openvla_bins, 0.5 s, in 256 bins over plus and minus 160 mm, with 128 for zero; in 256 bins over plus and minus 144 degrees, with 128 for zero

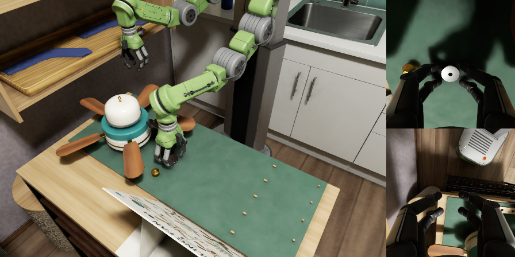R -249 -277 1237, 3 72 69, 89 29 -35, 31, tips 18 -24 146, 18 23 146, -18 23 146, -18 -23 146. L -75 100 998, 3 72 69, 58 -58 58, 35, tips 19 25 147, 18 -26 147, -18 -26 146, -18 26 146. Base. Camera 786, -3 -72 -69

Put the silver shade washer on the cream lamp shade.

128 128 128 128 128 128 63 128 128 128 128 128 128 128 128 128 128 128 128 128 128 128 128 128 128 36 128 122 128 128 134 128 128 134 128 128 124 128 128 128 128
